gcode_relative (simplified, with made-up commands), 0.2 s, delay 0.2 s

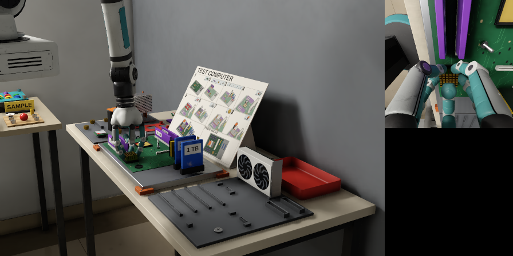R 456 119 51, -3 -10 -99, 45 -89 8, 28, tips 0 -20 147, 19 -7 147, 15 20 152, 12 -17 93, -24 -8 152. Base. Camera -217 -1112 555, 58 76 -29, 80 -60 0

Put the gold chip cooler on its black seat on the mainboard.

G91 G1 X0.6 Y0.1 Z-0.8 A0.0 B0.0 C0.0 S13.1
